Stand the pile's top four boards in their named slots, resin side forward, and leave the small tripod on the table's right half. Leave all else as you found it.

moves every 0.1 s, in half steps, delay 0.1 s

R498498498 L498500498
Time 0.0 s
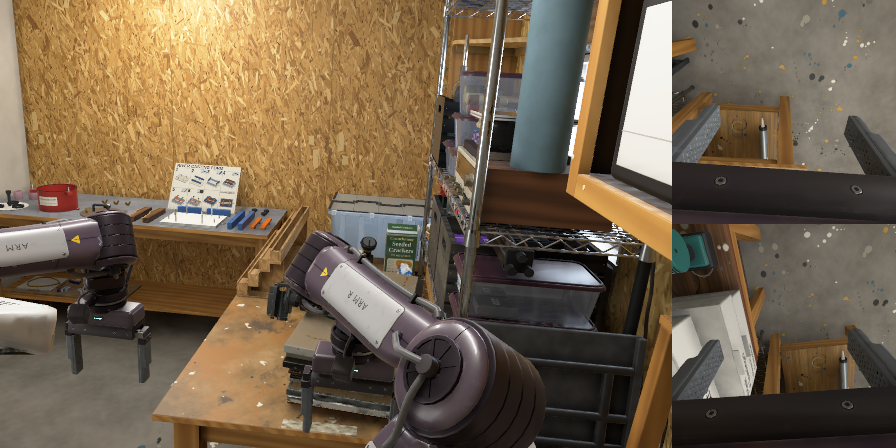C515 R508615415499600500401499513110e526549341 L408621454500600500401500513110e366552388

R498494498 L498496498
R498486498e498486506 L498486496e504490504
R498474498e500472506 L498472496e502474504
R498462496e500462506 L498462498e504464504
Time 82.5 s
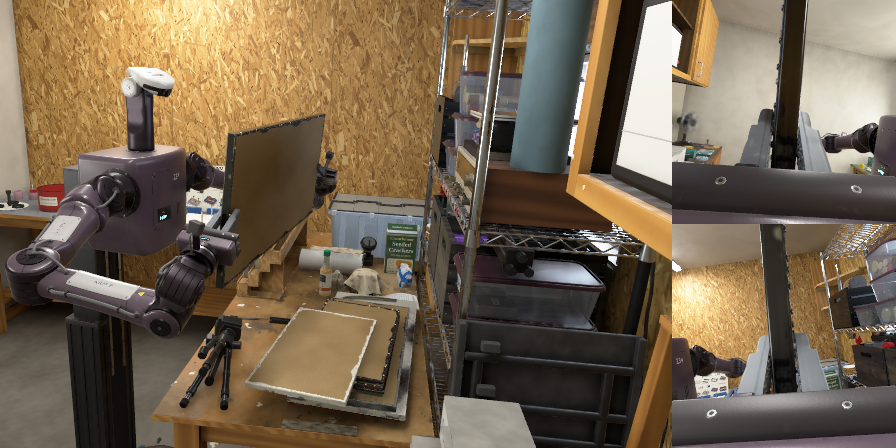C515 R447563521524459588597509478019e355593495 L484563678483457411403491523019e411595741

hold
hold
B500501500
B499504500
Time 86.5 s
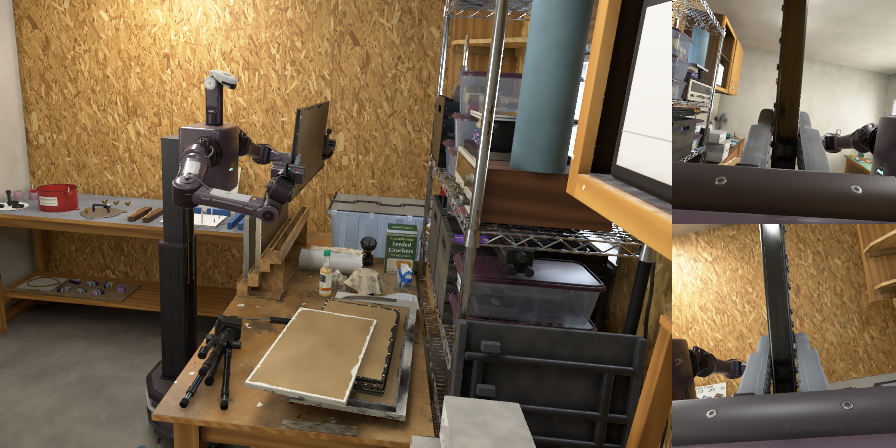C515 R466563728515459590599509488019e378593694 L486563888492457410401491513019e407596945

B496530502
B496526502
B497522502
B498518501
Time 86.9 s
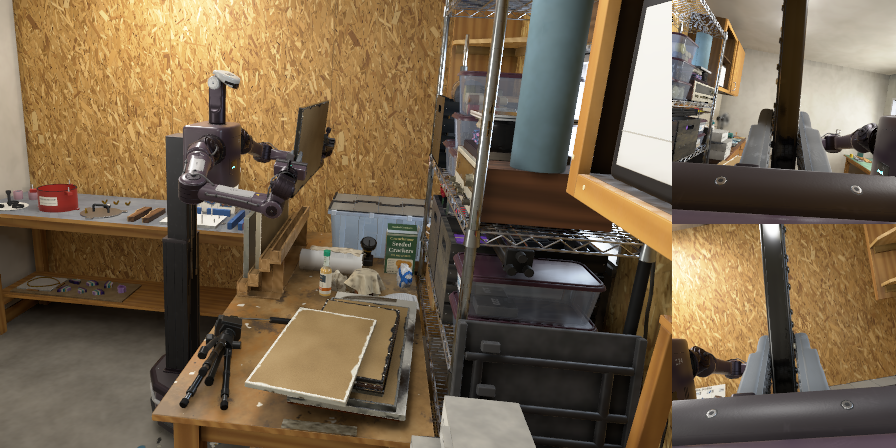C515 R467563742514459590599509489019e379593706 L485563902493457410401491512019e406596957

B498513501
B499508501
hold
hold
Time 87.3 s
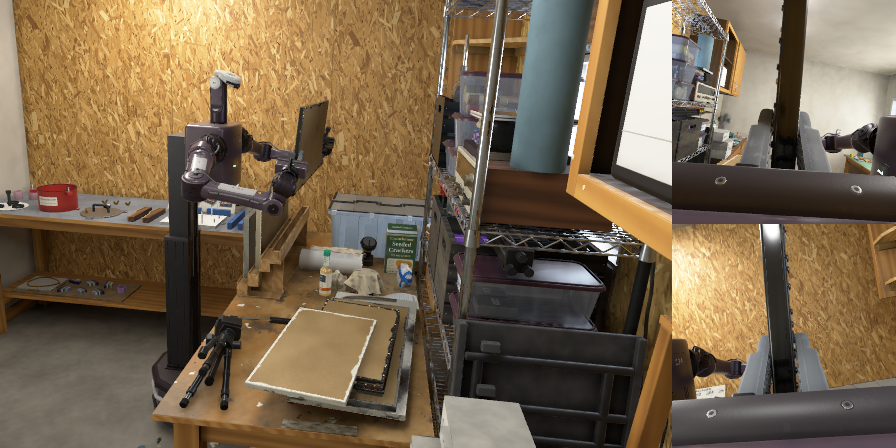C515 R467563748514459590599509489019e379593710 L485563908493457410401491512019e406596962

hold
hold
hold
hold
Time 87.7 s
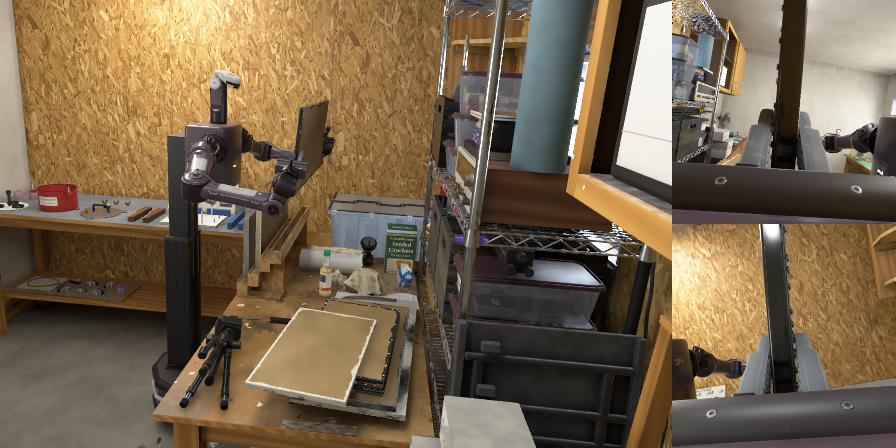C515 R467563746514458590599509489019e379593710 L485563907493457410401491512019e406596961

hold
hold
hold
hold
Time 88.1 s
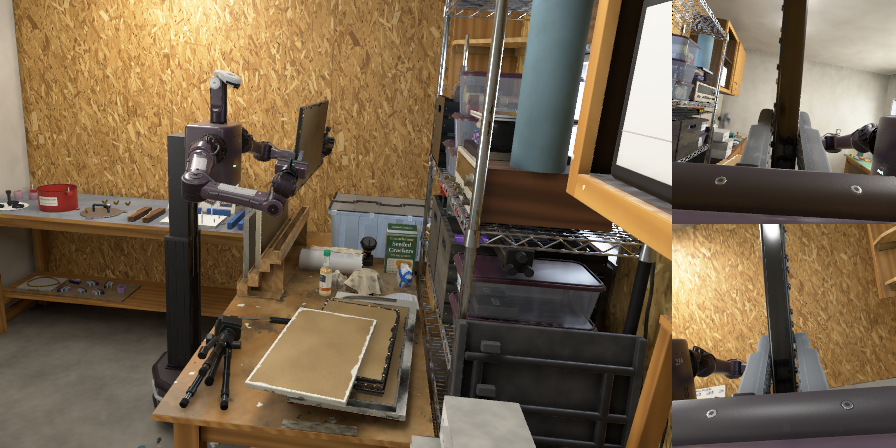C515 R467563747514458590599509489019e379592710 L485563907493457410401491512019e406596961

R482532501500500500500 L478532497
R470572501e487552520 L466572499
R468590501e479566525 L462588499
R466582501500500500500e481562527 L462582499500500500500
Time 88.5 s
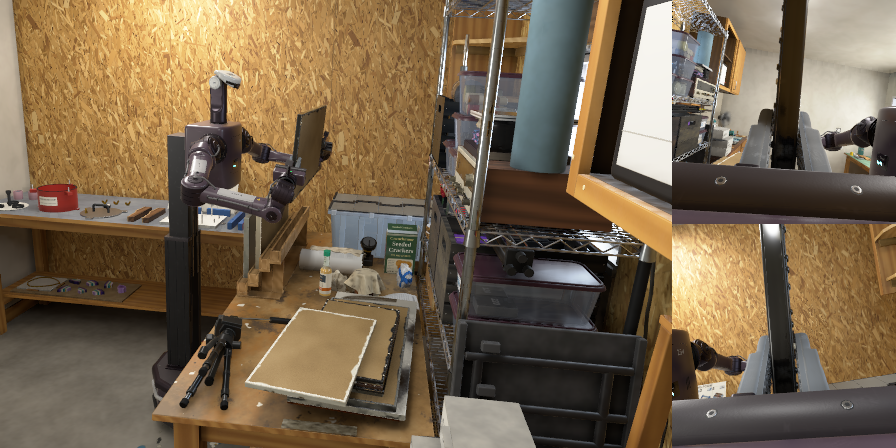C515 R464575747513458590599509489019e376602713 L481575907493457410401491511019e402601960

R468584501e487564532 L462584499e477546483
R468586501500500500500e491566538 L464586499500498500500
R470586501e489564542 L464584499
R472582501e489552538 L466582499e477546475
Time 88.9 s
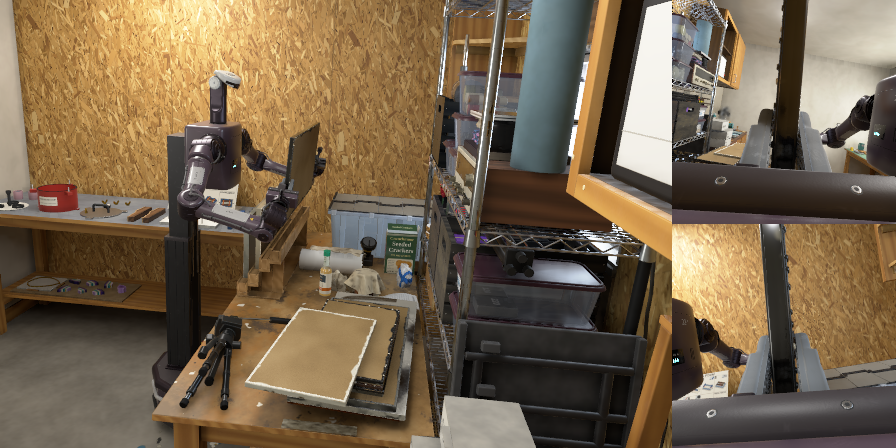C515 R458595747513459590599509490019e372616721 L474595907494457410401492511019e396613956

R478572501e489532526 L474572499e483534479
R484558501e492512510 L482558499e493526482
R490530502500500500500e498500500 L490528500e500512490
Re502496496 Le504500498
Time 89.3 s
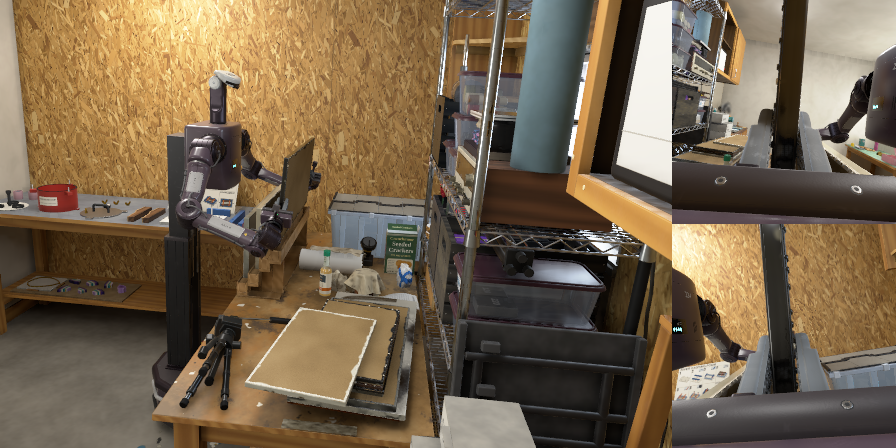C515 R454612746512458590599509490019e369622725 L470612907494457410401492510019e392619951

R494490502500500500500
hold
R494492504 L494492500
R496500504e508498498 L496500502
